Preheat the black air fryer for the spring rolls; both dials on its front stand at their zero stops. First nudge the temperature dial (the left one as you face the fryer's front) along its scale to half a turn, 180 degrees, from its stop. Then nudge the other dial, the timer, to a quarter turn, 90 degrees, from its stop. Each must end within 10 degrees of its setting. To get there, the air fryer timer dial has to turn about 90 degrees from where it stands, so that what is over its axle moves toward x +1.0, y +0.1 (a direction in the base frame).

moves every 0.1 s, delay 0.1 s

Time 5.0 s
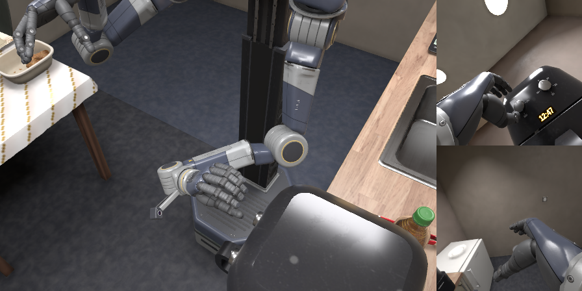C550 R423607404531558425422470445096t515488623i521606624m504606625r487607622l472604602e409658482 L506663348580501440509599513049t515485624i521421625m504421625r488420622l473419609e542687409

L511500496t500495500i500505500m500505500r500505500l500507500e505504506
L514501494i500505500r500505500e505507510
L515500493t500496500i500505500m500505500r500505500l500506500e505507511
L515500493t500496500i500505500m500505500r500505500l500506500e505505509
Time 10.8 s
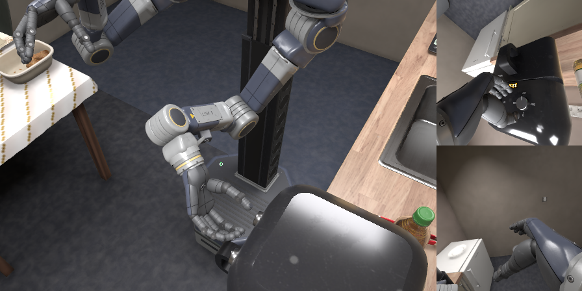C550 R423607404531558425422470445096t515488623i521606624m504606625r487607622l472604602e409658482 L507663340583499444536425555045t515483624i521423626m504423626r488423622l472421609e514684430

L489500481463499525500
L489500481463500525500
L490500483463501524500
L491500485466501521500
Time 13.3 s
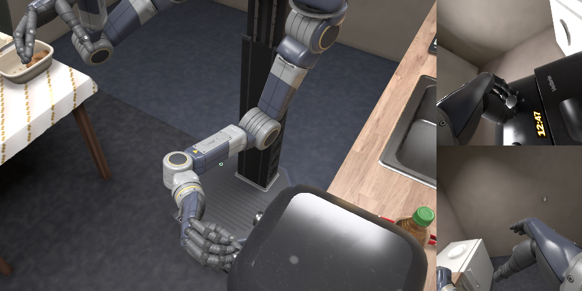C550 R423607404531558425422470445096t515488623i521606624m504606625r487607622l472604602e409658482 L503663324584500445552531579024t515473624i521433626m504435625r488441622l472439609e526690427

Lt502481495i500516496m500508498
L502499501504500498500t502479494l500501500
L503499501508500495500t503476492i499518495m501508497
L503499500513500492500t502473490i498519493m501509496
L502500500518499489500i498520493
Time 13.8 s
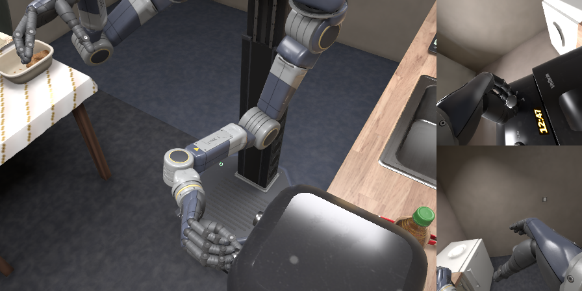C550 R422607404531558425422470445096t515488623i521606624m504606625r487607622l472604602e409658482 L503663324583500445554522581023t517473624i522433626m504436626r488442622l472440609e526690427

L502500500522499486500t499474491
L503501500525500485500
L503500501526500484500
L503500501526500484500t496474490m501508497
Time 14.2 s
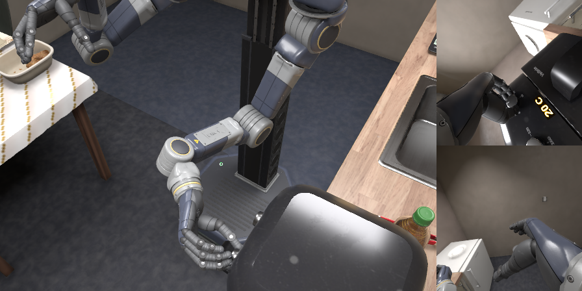C550 R422607404531558425422470445096t515488623i521606624m504606625r487607622l472604602e409658482 L503663324583500445553477581023t520472624i520433626m504436625r488442622l472440609e519686426

L503500501526499484500
L503500501527499484500
L503500501527500484500t495475491
L503500501526500484500e479477488
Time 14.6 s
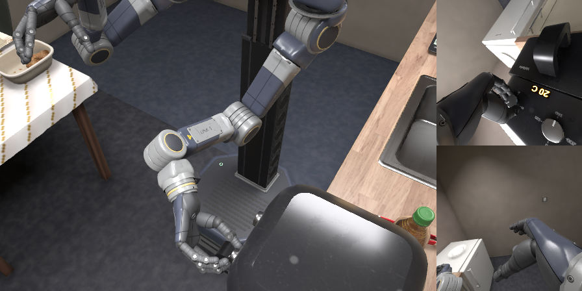C550 R422607404531558425422470445096t515488623i521606624m504606625r487607622l472604602e409658482 L503663324583500445542436564023t519472624i520433626m504436625r488442622l472440609e511678421

L503500501526499483500
L503500501526499484500t494475491
L503500501524499485500
L503499501520500487500
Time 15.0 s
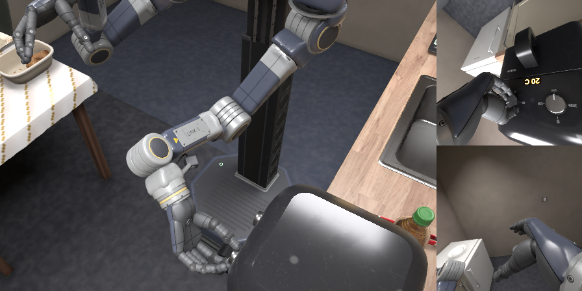C550 R422607404531558425422470445096t515488623i521606624m504606625r487607622l472604602e409658482 L503663323584500445526411539023t518472624i520433626m504436625r488442622l472440609e505671417

L503499501515500490500
L503499501511499494500
L503499501506499497500
Lt494475491
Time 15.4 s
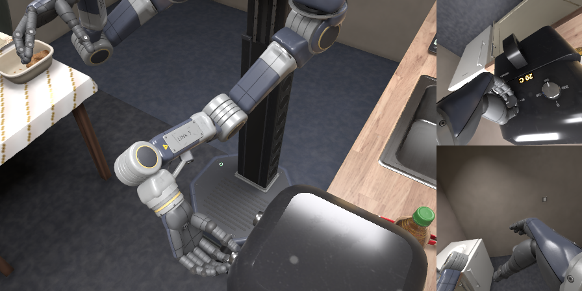C550 R422607404531558425422470445096t515488623i521606624m504606625r487607622l472604602e409658482 L503663324584500445513403519023t517472624i520433626m504436625r488442622l472440609e502663412

hold
hold
hold
hold
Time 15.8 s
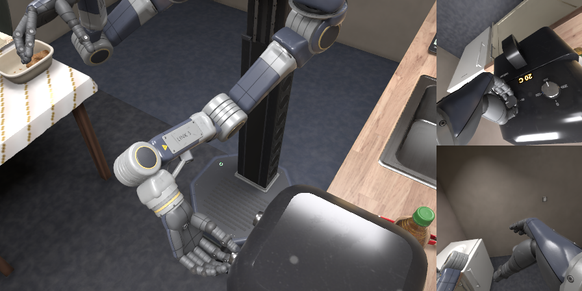C550 R422607404531558425422470445096t515488623i521606624m504606625r487607622l472604602e409658482 L503663324584500445513403519023t515472624i520433626m504435625r488442622l472440609e502663412

hold
L502499501t498487496i500510497m500505498
Lt501500500i500500501m500501500
L501499502t500501500i500498500m500499500r500498500l500498500
L500499503t500502500i500497500m500497500r500497500l500497500
L496499505t499503500i500497499m500496500r500495500l500495500
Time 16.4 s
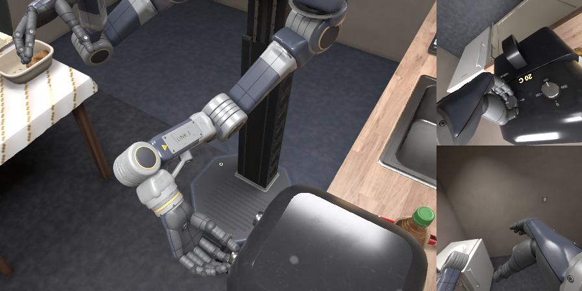C550 R423607403531558425422470445096t515488623i521606624m504606625r487607622l472604602e409658482 L503663324584500445513403519028t516475624i520431626m503433626r488441622l472438609e502663412

L491499508t500507500i500494500m501492500r500490500l500488500
L485498513t500514500i500487500m501485500r500478500l499482501
L481498518t500520500i500480500m501482500r500472500l498475499
L479497524t500524500i501476499m500479500r500475501l500478497
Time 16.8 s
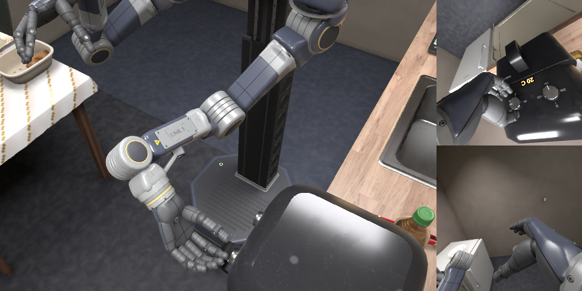C550 R423607404531558425422470445096t515488623i521606624m504606625r487607622l472604602e409658482 L496663329584500445513403519054t515488624i520418626m504419626r487420622l471419610e500662414

L480496527t500525499i501479499m500475500r500475500l500479493
L483496526m500481499r500483499l501485493
L486497521i500492498r500489499
L489498514i500497499r500495499
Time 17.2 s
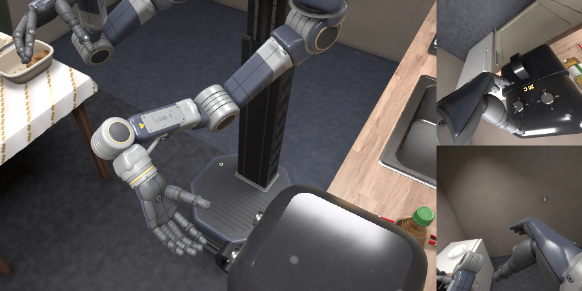C550 R422607404531558425422470445096t515488623i521606624m504606625r487607622l472604602e409658482 L489662339584500445513403519096t515511623i521397625m504395626r487396622l471398603e497662419

L492499508e494494505
hold
hold
L502499501
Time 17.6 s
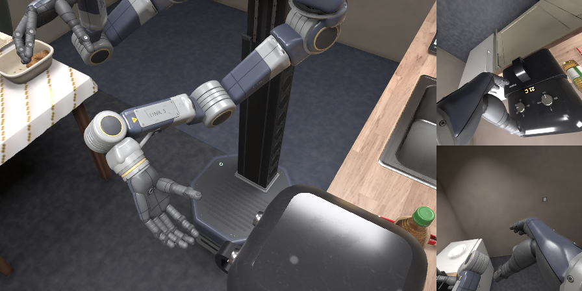C550 R422607404531558425422470445096t515488623i521606624m504606625r487607622l472604602e409658482 L485661342584500445513403519096t515512623i521396625m504394625r487393622l471396602e495661421

hold
hold
hold
hold
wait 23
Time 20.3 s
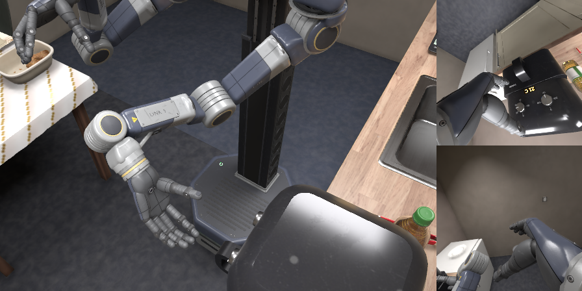C550 R423607404531558425422470445096t515488623i521606624m504606625r487607622l472604602e409658482 L485661343584500445513403519096t515512623i521396625m504394625r487393622l471396602e495661421

hold
hold
hold
hold
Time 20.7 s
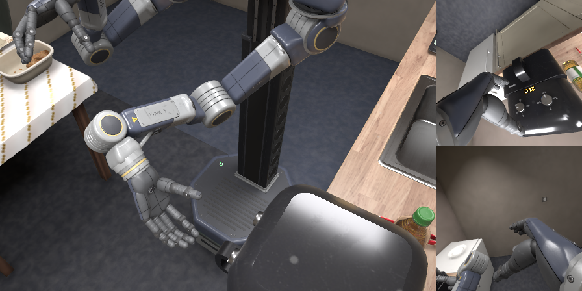C550 R423607404531558425422470445096t515488623i521606624m504606625r487607622l472604602e409658482 L485661343584500445513403519096t515512623i521396625m504394625r487393622l471396602e495661421

hold
hold
hold
hold
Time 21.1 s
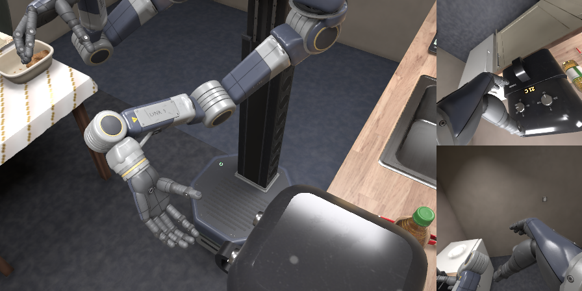C550 R423607404531558425422470445096t515488623i521606624m504606625r487607622l472604602e409658482 L485661343584500445513403519096t515512623i521396625m504394625r487393622l471396602e495661421

done
